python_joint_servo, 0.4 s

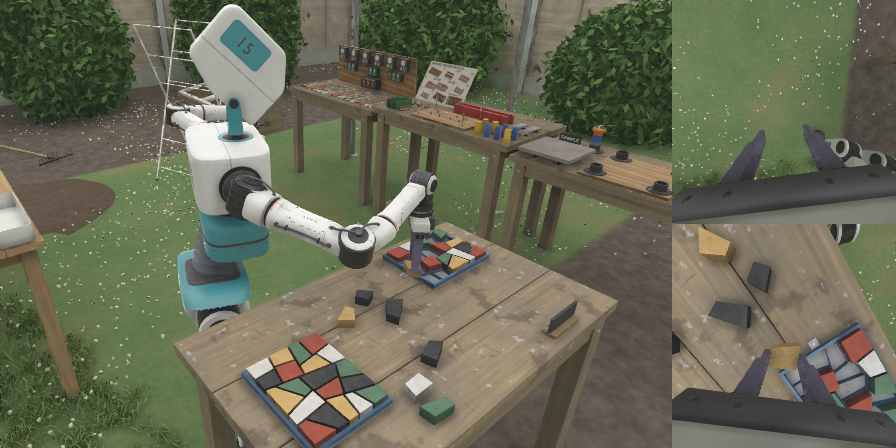R joints 71 46 -60 86 -105 105 57, 518 -304 91, -1 -1 -100, 38 92 -1, 50. L joints 81 115 -88 101 -88 83 15, 222 625 70, 0 0 -100, 49 -87 0, 68. Torso joints 369. Base. Camera -124 -1388 873, 30 83 -47, 94 -34 1
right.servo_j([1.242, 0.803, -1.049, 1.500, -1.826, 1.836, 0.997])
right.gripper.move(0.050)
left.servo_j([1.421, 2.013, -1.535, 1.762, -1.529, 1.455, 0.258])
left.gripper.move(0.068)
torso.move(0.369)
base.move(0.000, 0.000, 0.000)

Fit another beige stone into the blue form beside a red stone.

right.servo_j([1.327, 0.555, -1.138, 1.237, -1.875, 1.780, 0.493])
right.gripper.move(0.040)
left.servo_j([1.422, 2.014, -1.537, 1.762, -1.529, 1.453, 0.257])
